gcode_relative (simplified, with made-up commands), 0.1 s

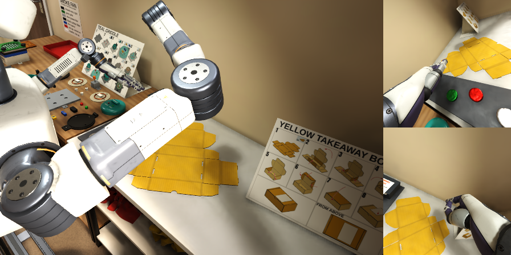R 578 102 1163, 0 0 -100, 100 0 0, 0, tips 33 79 95, 28 106 124, 5 40 64, -10 38 59, -22 37 55. L 462 416 962, -6 -24 -97, -84 54 -8, 28, tips 56 -104 74, 27 -141 101, 5 -154 102, -18 -145 97, -40 -123 85. Base. Camera 72 -609 1575, 50 64 -59, 81 -58 6

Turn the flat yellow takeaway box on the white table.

T2 G91 G1 X12.0 Y-21.2 Z-14.5 A-1.1 B-1.1 C-3.9 S28.6
